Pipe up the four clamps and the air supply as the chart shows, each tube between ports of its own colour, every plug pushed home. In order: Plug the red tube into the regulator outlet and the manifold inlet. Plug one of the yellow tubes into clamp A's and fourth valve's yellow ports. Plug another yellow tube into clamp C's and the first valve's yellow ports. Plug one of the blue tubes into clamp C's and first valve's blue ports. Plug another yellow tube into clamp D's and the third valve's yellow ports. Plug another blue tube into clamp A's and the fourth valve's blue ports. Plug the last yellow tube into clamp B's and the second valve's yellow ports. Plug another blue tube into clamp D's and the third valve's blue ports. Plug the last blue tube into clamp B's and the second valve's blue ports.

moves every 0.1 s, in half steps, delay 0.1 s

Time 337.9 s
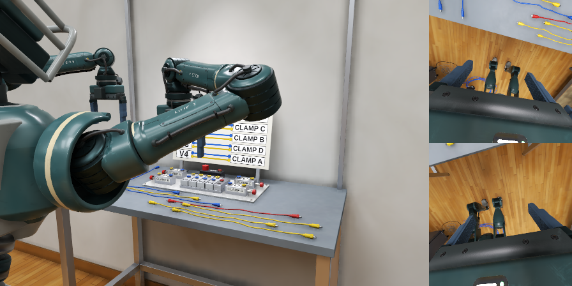C511 R478549462500600499591500458110e519505401 L410536527499600500591500459110e340494506

hold
R500494500 L500494500
R500480500e500482500 L500480500e500482500
R500464500e500464500 L500464500e500464500
R500454500e500454500 L500454500e500454500
R500456500e500456500 L500456500e500456500
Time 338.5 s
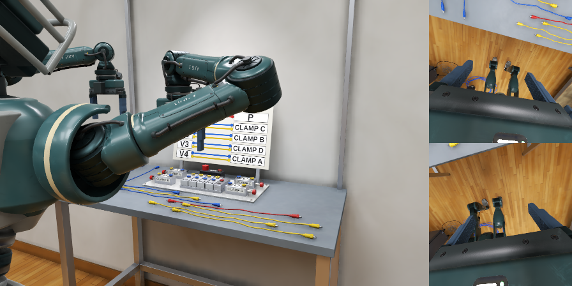C511 R478543462500600499591500458110e519501401 L410531527499600500591500459110e340490506

R500466500e500462500 L500466500e499462502
R500484500 L500484500e499480502
hold
hold
hold
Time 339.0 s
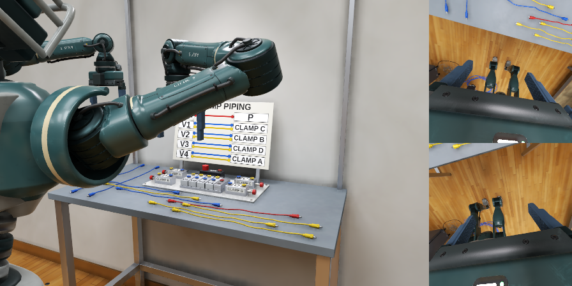C511 R478538462500600499591500458110e519494401 L410525527499600500591501459110e340483506

hold
B502499500
B508496500
B518492500
B529487499
B539482499
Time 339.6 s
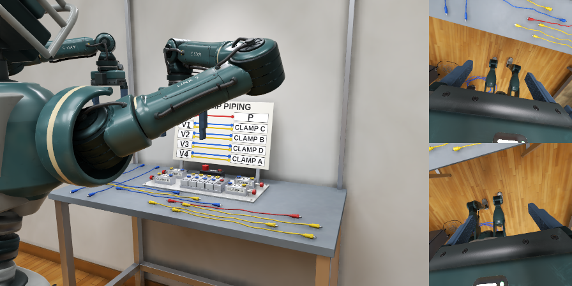C511 R480537464500600500591500458110e522494403 L413525529500600500591500459110e343483509

B547478499
B553475499
B557473499
B561471499
B561471499
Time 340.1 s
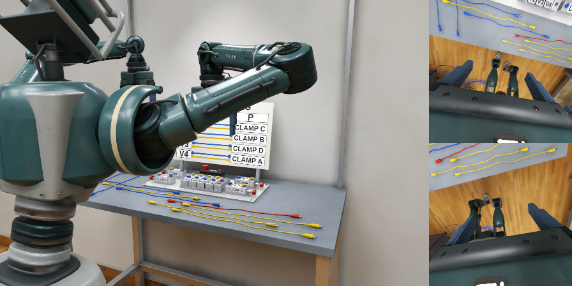C511 R502537482500600500591500458110e543494421 L435525548500600500591500459110e364483527

B561472498
B558473498
B553475499
B548478499
B540482499
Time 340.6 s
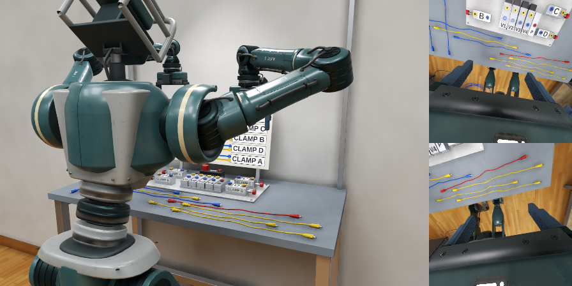C511 R529537505500600499591500457110e570494443 L462525570499600500591501458110e391483550

B531485499
B521490500
B511495500
hold
hold
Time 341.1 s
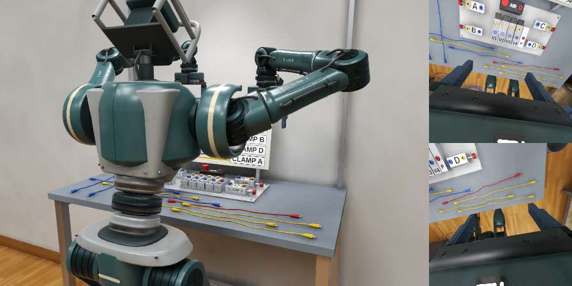C511 R542538515499600499590500457110e582494453 L475525581499600500591501458110e404483561

hold
hold
hold
hold
hold
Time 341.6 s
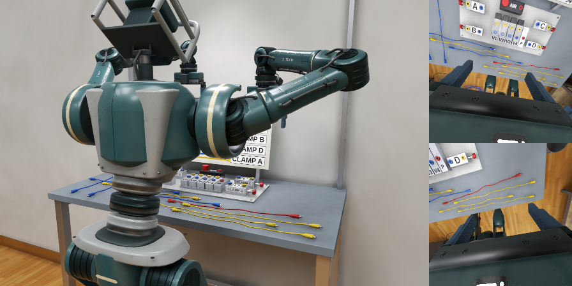C511 R541537515500600499590500457110e582494453 L475525581499600500591500458110e404483560

hold
R497502501499500502500
R490504502499502506500
R481506505501504512500
R469508506503508519500
R457512507502512525500
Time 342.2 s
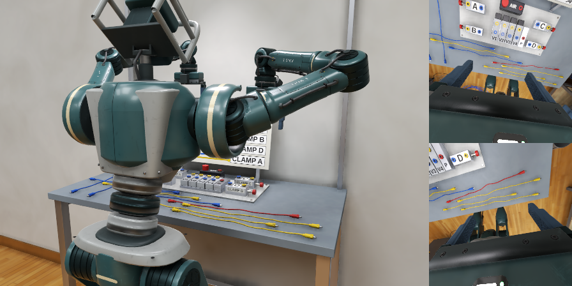C511 R538538516494600500589506455110e582494453 L475525581499600500591500458110e404483561

R450512509500514530500
R441510511498516539500
R433504514498522545500
R427498516496526549500
R424490519494530554500
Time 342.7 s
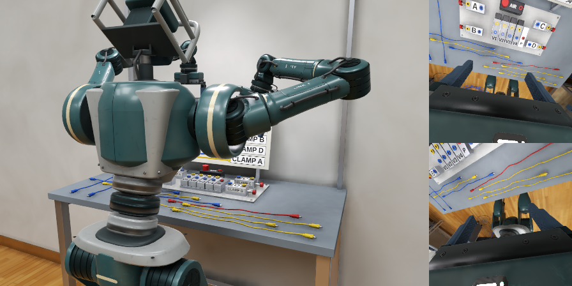C511 R523540518462592503574533441110e584499454 L475525581499600500591500458110e404483561

R424480523489536561500
R426468529484542565500
R435458535479546567500
R446450544472550573500
R463444554467554575500
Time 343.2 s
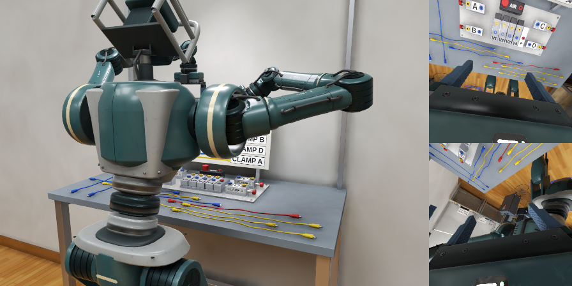C511 R504533526420559515522550416110e586507454 L475525581499600500591500458110e404483561

R483444564460558576500
R505446574454562580500e507544490
R527456582449564582500e505546489
R550474585445564581500
R570496590441564579500
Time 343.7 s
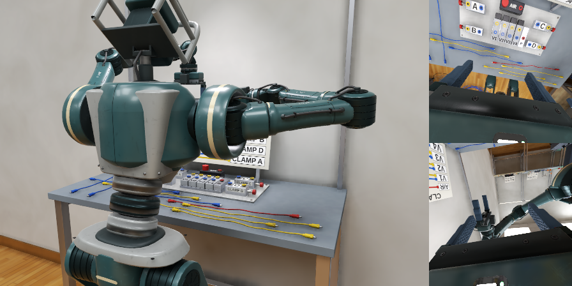C511 R504520545414510550450501413110e588517452 L475525581499600500591500458110e404483560

R580520587439564574500
R588548582436566570500
R587574571437564564500
R583598559436562557500
R576614542435560548500
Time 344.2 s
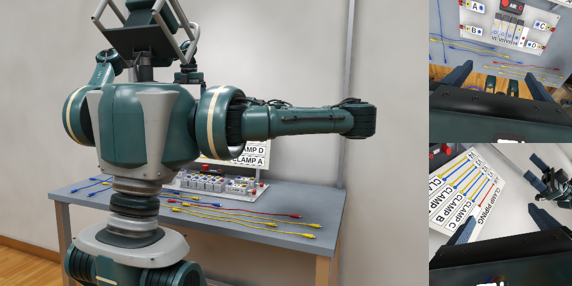C511 R526531566453506588438426472110e588524452 L475525581499600500591500458110e404483560

R566624525436560537500
R559632504435560528500
R555634485437556520500
R551628463438554512500e493494536
R549618447441552505500e493484536 Le499494502
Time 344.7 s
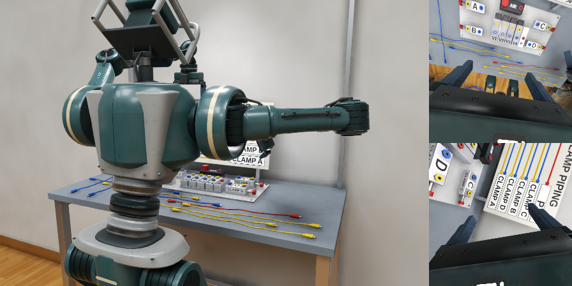C511 R542565567495552585467418547110e587524459 L475525581499600500591500458110e404483560

R549604432444550497500e490480537
R550592421445550491500e490484537
R549574414448546488500e489484535
R547558407450544485500e492482529
R546538406453540482500e490480528
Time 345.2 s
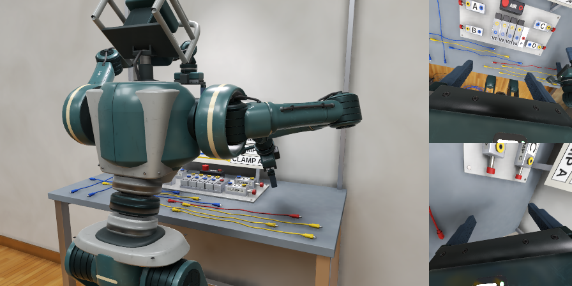C511 R555590547529584545496454589110e585520467 L475525581499600500591500458110e404483560

R542524409457536479500e491480526
R537512416462532477500e492484523
R535502421467528477500e490484522
R529494430470524478500e492486518
R525488439474522480500e494488515
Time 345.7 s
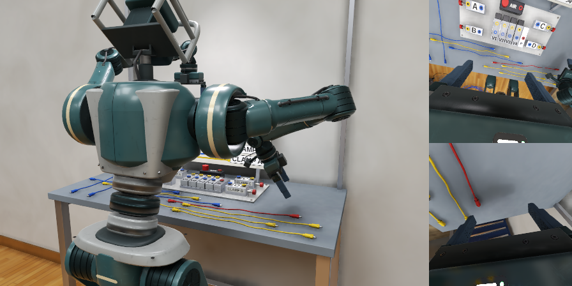C511 R565594524553585502519486597110e583515473 L475525581499600500591501458110e404483560

R522486451478518481500e494488515
R518486460480514485500e495490511
R512488468486510487500e497492507
R508490477491508492500e494494508
R506494487493504495500e498496504
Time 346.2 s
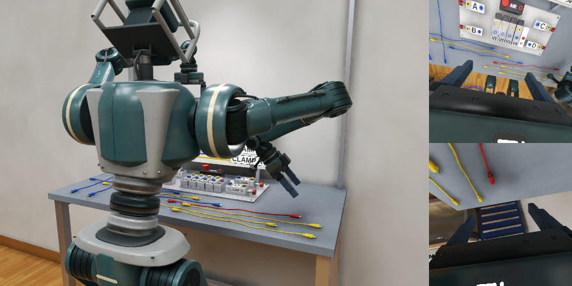C511 R570590512564575480531499595110e581513477 L475525581499600500591500458110e404483561

hold
hold
hold
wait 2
L503502497498500499500
L510508491495498496500
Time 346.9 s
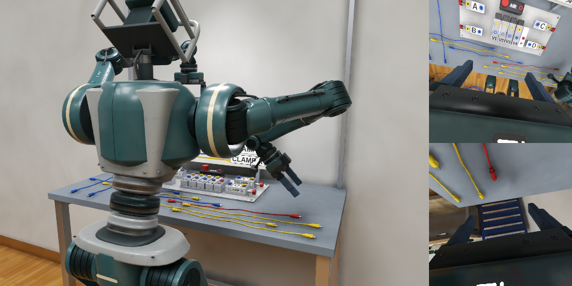C511 R571590511564573478532500595110e581512477 L475525581499600500591500458110e404482561

L518514484491496492500
L525518478488494488500e498508504
L533520471482490486500e501506503
L541524461478486481500e502510505
L548526456472484479500e500514509
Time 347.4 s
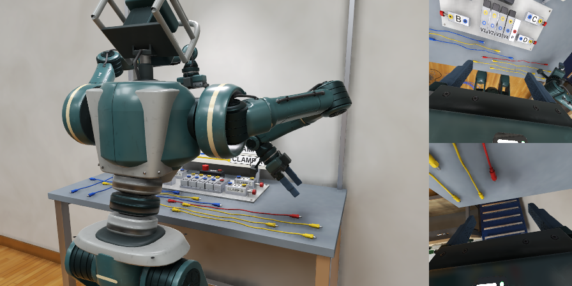C511 R571590511565573478532500595110e581512477 L481529575510599489593487465110e404484562

L553526449467480477500e500518511
L558520442460476476500e500520511
L562516438455470478500e500522511
L567510438449464477500e499524513
L568504440443458480500e498528514
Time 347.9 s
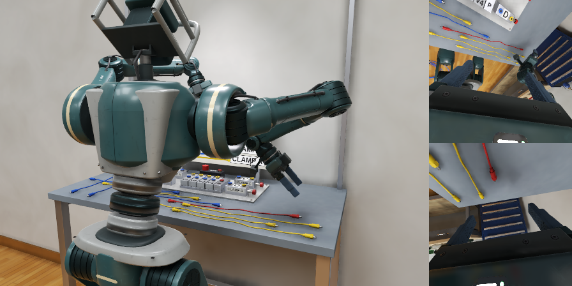C511 R571590511564573478532500595110e581513477 L497535560535586462592461495110e404489564

L569496447436452483500e496530514
L569492458429446488500e496534514
L567490473424440493500e496536514
L566492490418434499500e494536513
L560500507413430503500e493536512
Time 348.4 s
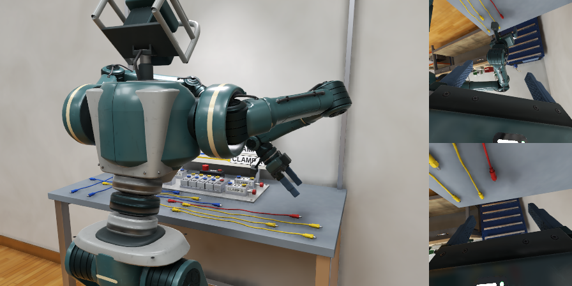C511 R571590511564573478532500595110e581512477 L515534549567549445573470561110e404497567

L552514525412428512500e495536511
L542534543409426519500e495538511
L529556554406424524500e493540510
L513584560405422532500
L498608558406420540500
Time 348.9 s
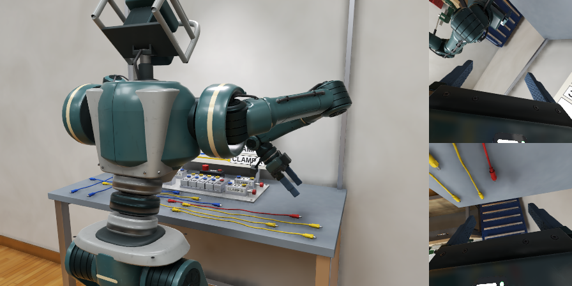C511 R571590511564573478532500595110e581512477 L526542558593525472514546588110e403506570

L483622549413420545500
L471632537419420550500e514522504
L463626525430424550500e525512502
L454620515439426554500e537504501
L447604505450426554500e549492498
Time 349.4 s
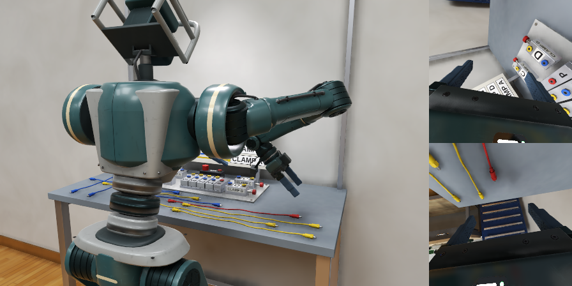C511 R571590511564573478532500595110e581513477 L520575568581558509441579517110e406513572

L438590497459428554500
L426578489467430555500
L416566483475432557500e552486492
L410550476482436556500e551484489
L406536470489440554500e549486489
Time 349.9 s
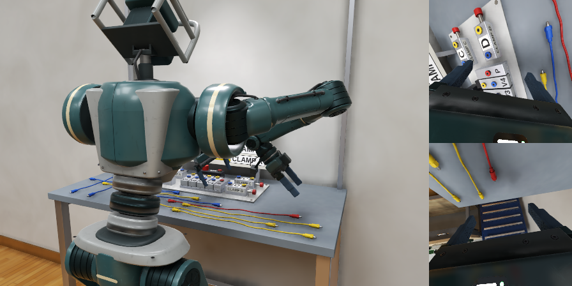C511 R571590511565573478532500595110e581512477 L501596566531593522423538449110e418511571

L405520467495446552500e542486488
L407506468500450550500
L413496468504456550500
L421486470506462546500
L429478473508466541500
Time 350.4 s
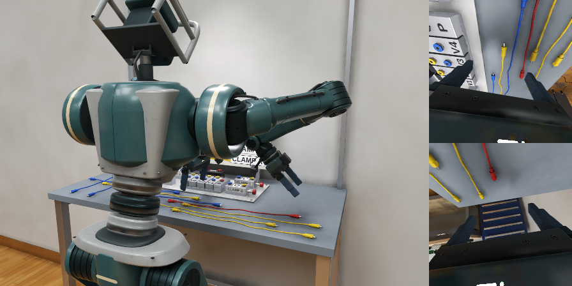C511 R571590511565573478532500595110e581513477 L476599557476595522445505416110e429508568

L438474477512472538500
L448474479511476535500
L458474481509480530500
L465476485508486526500
L473478488508490521500
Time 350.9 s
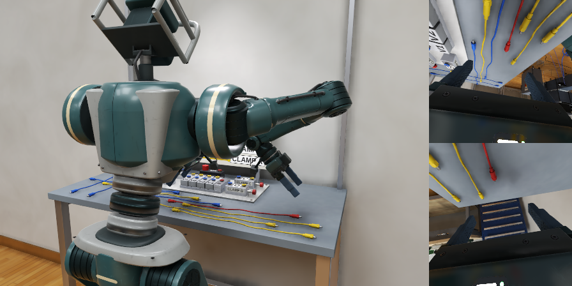C511 R571590511564573478532500595110e581513477 L462593551443580520466499406110e436507565

L482484492507492514500
L489490495503494508500
L495496498500498504500
L498498499
hold
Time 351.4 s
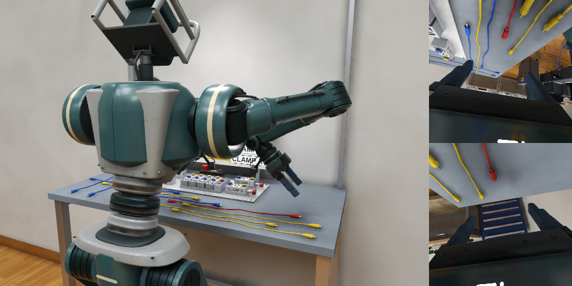C511 R571590511564573478532500595110e581513477 L458590549435573520471500404110e438506564

hold
R500500500500500500460 L500500500500500500460
R500500500500500500460 L500500500500500500460
R500500500500500500460 L500500500500500500460
R500500500500500500460 L500500500500500500460
R500500500500500500460 L500500500500500500460
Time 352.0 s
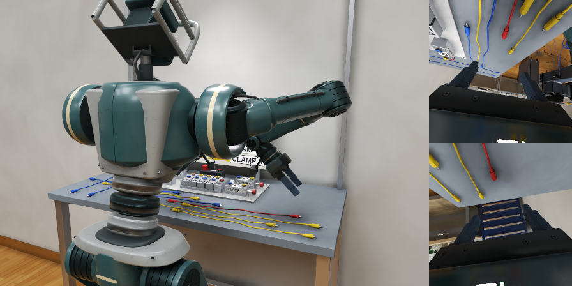C511 R571590511564573478532500595084e581513477 L458590549435573520471500404085e438506564

R500500500500500500460 L500500500500500500460
R500500500500500500460 L500500500500500500460
L500500500500500500467
hold
hold
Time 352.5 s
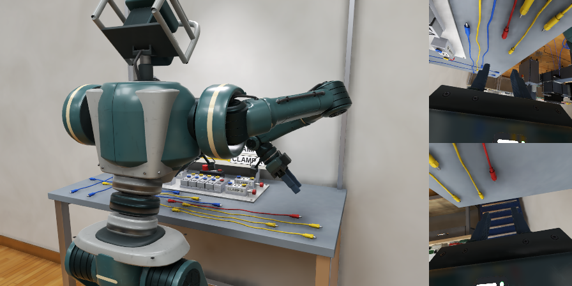C511 R571590511564573478532500595039e581513477 L458590549435573520471500404040e438506564

hold
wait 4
L500502500
R498504499 L500506500
R498516499 L501516498
R500528500 L501526498501500498500
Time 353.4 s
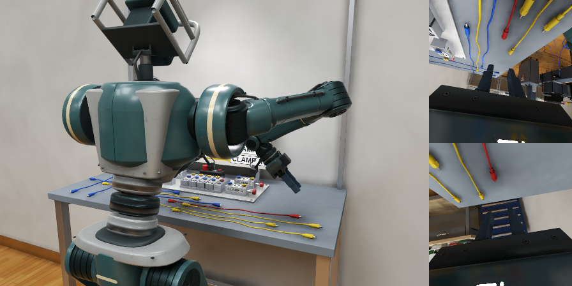C511 R570590511564573478532500595031e581513477 L458590549435573520471500404030e438506564

R500538500 L500538500
R500546500 L500546500
R500546500 L500548500
R500542500 L500542500
R500530500 L500530500
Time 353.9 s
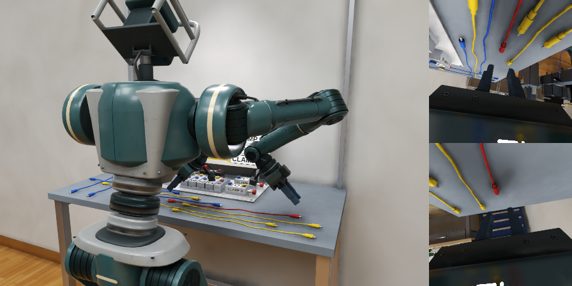C511 R571601511565573478532500595031e580518480 L458601549435573520471500404030e441513564

R500518500 L500518500
R500508500 L502508501
hold
L500500500
R500500500501502498500
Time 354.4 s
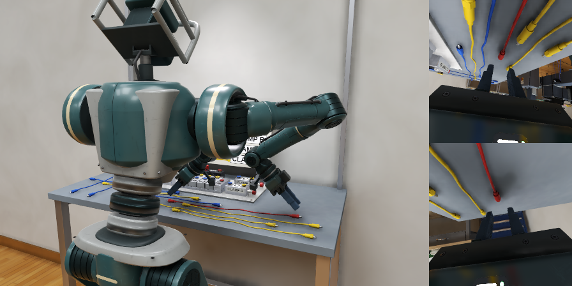C511 R571605511565573478532500595031e580521481 L458605549435573520471500404030e442517564

hold
R500500500500500500500
hold
hold
R498504499500500500492 L499504502500500500493
R497510501 L497510503
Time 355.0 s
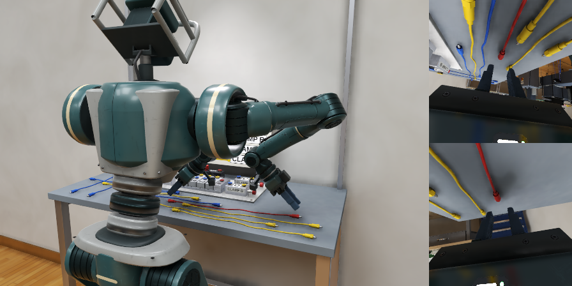C511 R571605511565573478532500595031e580521482 L458605549435573520471500404029e442516564

R497520501e495504511 L496520505499502502500
R497528501 L495530507499504502500
R497532501 L496534505502504501500
R497530501 L497532503
R500524500 L499522502
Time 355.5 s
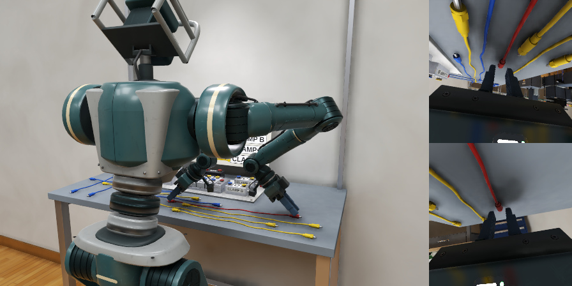C511 R570611511565573478532500595023e579524484 L457611550435573522469500405023e443521564

R500516500502500501477e502518495 L499514502500500500477
L500506500
hold
hold
hold
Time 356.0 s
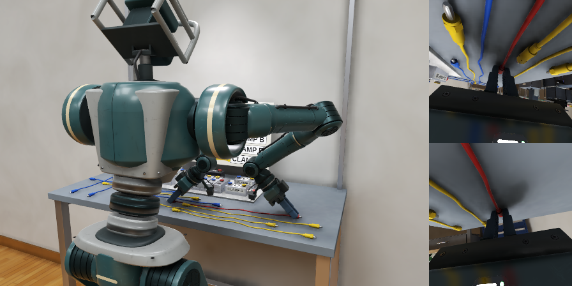C511 R570613511565573478532499595011e579527484 L457614550435573522469500405011e443523563

hold
R502502501499500502500
R502492501502500505500 L499492502498500495500
R502476501504500511500 L499476502497500488500
R502450501509500524500 L499450502492500474500
R499428502514500539500 L499428502486500461500
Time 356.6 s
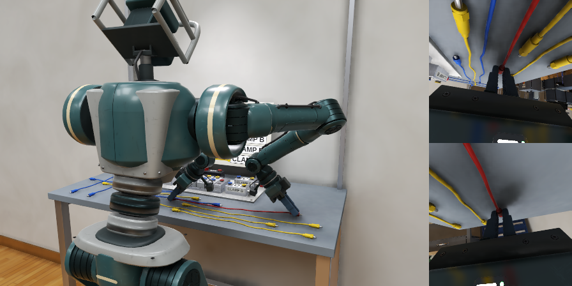C511 R570610511560577480532500595010e580525481 L457610550440577520469500405011e440520565

R494412513519500552500 L501414512483500449500e366416526
R485412528520502559500 L504412521480498441500e340428515
R476426549523510562500 L507424538479494438500
R468442567525520563500 L512444553480488437500
R462466577530528561500 L513470560482482435500
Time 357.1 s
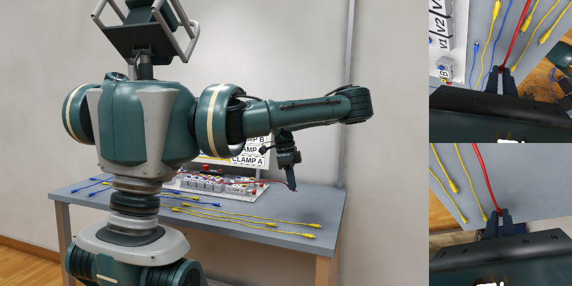C511 R566590519514599495538499593010e587515457 L458589556485599505471500404011e405503570

R459488578532536558500 L515490561485478434500
R455500577532540551500 L518500563489476441500
R447504575531540544500e502516501 L525502568492476448500e432540477
R434504571526542531500 L538502573495476461500e477524492
R423504567521542522500 L549502578499476471500
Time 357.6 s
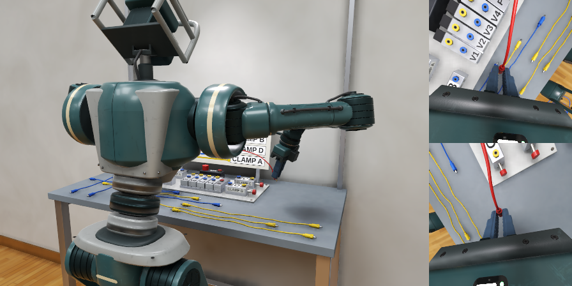C511 R554587539472593525567500575010e588520454 L463587574537593497492500400010e373513564

R413504560517540516500 L557502580502474477500
R408504560516540514500 L561502579501474478500
R406504559517540512500 L563502580503476479500
R405504561518540510500 L565502581504476480500e548514519
R403502567520536509500 L573500582504478480500e563512521
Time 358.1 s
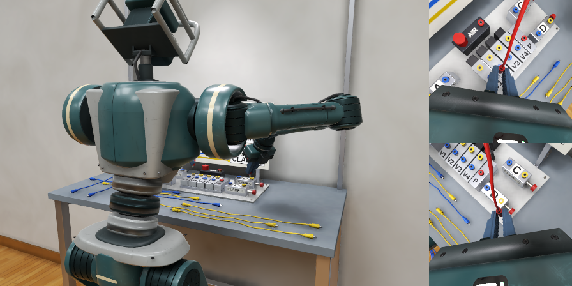C511 R531587556475583549589500545010e586521467 L479587595555583508514500401010e379519567

R407502573520530509500 L579502578504480480500
R418506571520520509500e458542580 L582506567504486480500
R433510567519512506500e460542566 L580508552504492480500
R456518555518506504500e470538544 L566512533505498485500
R475524542514502504500e477538527 L552518516503500488500
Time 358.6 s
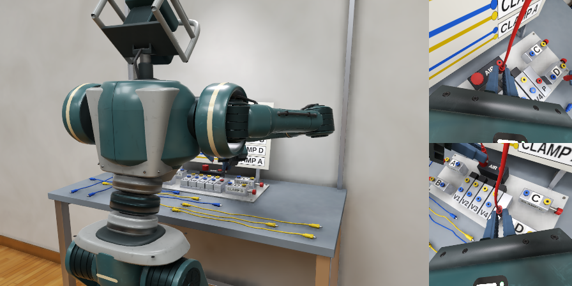C511 R510589574482572567597500526010e576529488 L498589613567572518526500404010e396525572

R488520527508500501500 L536514507503500493500
R495514515 L521510503
R499506508
L503502499
R500502500
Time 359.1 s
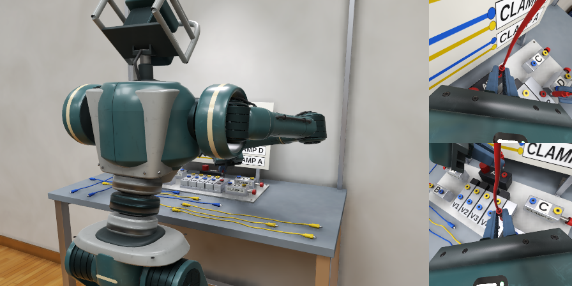C511 R508592580481568571597500525010e572535493 L505591615570569520526501404010e403530572

hold
hold
hold
hold
R499514502499500502500 L502510501497500501500
R498526504497500503500 L503520499497500503500
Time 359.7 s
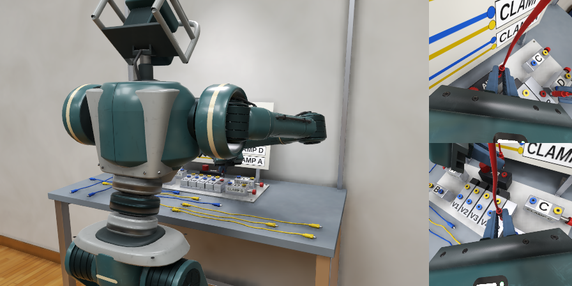C511 R508593580481568571597500525010e572535493 L505592614570569519526501404010e403530572

R499526502 L503522499
R498516499 L502518501
R498514499 L500514500
R500516500 L500514500
R500518500 L500518500
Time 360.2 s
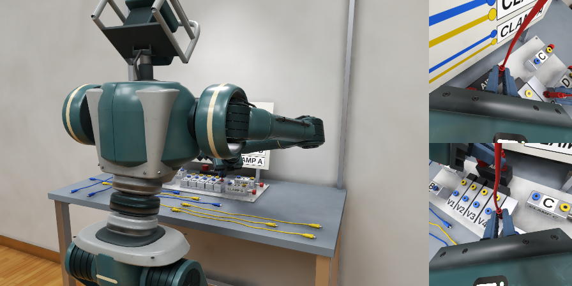C511 R508598580481569570597501525010e571538493 L505596614569570518526499404010e404533572

R501522498 L502522501
R501526498 L502526501
R500528500 L502530501
R500528500
R500522500 L502524501
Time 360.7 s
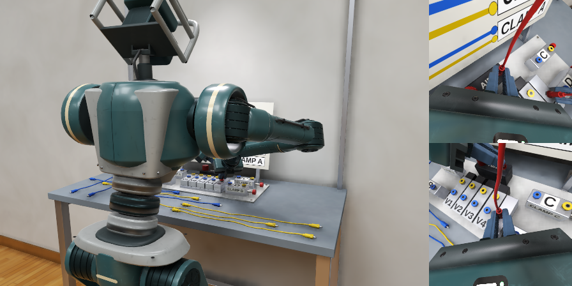C511 R508600580481567571597501525010e571541492 L505599614570569519526500404010e404535572

R500508500 L502508501
R500500500 L502498501
R501498498 L502496501
R501496498
hold
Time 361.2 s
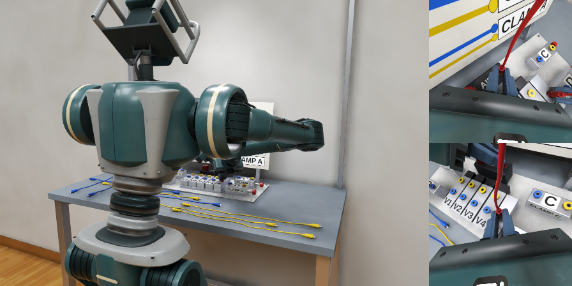C511 R508600580480569570597502526010e571541493 L505599614569570518526499403010e405535572

hold
R500496500500500500510 L502496501500500500510
R500496500500500500509 L502496501501500498509
R501498498
hold
R500500496 L490502498
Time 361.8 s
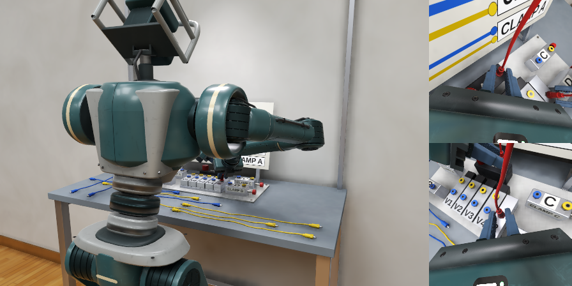C511 R508600580481569570597501526019e571540493 L506598614569570518526500403019e405535572

R503498488 L476500494
R507492475500500500503 L449492486500500500503e448480499
R512482457e524482471 L416484476499500502500e417468494
R521470437495498496508e534464458 L395476465499502506508e399460486
R533462420489494491500e538450449 L395468450501504513500e402452479
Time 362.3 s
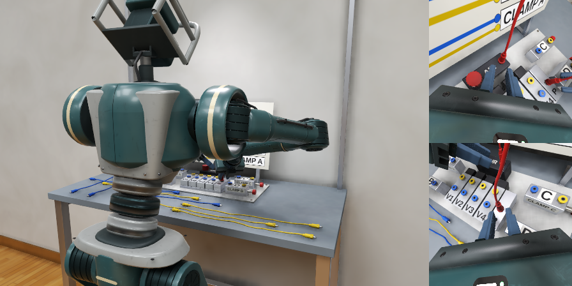C511 R509598575480569570597502525022e574539489 L495597612569570519526500404022e394531571

R545468408480488485500e541436442 L412472433500510524500e424452480
R557476400473484477500e535426441 L439478421503514534500e463448486
R564486399466482472500e525428443 L461488415503516543500e491466496
R566494400464480469500e519440447 L476494415505516548500e528448506
R566498400462478468500e512452453 L481498415504518550500
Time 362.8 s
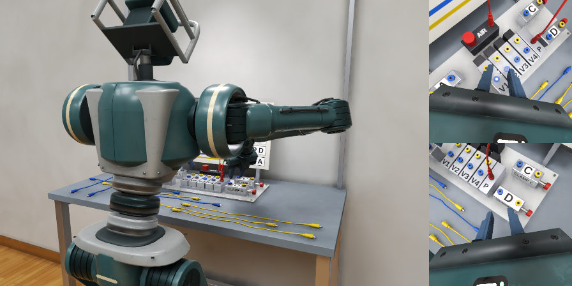C511 R522591551486583554593492536030e583523474 L475590594553584515517507402031e378519567

R566500400462480468500e512462453 L482496416504518550500
R568498399460480467500e508468458 L484498412504518550500
R568498401460480467500e506474461 L485498415504518550500
R568498401460478467500e505480465 L485498415504518550500
R565498402462478468500e505486465 L485496415504518550500
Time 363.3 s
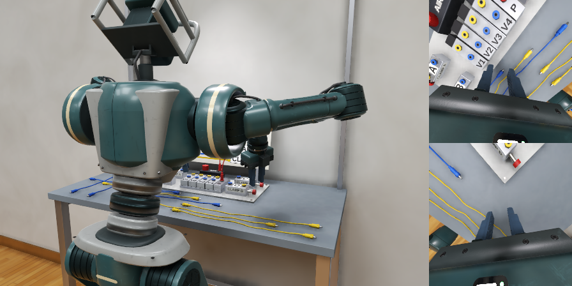C511 R539590525505597522580483557030e586513461 L471589572514598513497514401031e394506569

R565500402462480468500e503492469 L485496415505516548500
R565502402462480468500e502506470 L485498415503516547500
R566510404460480467500e506522472 L487508416503518547500
R564526404462480468500e506536472 L489524416503518547500
R565544402460480467500e504544480 L489544415505516548500
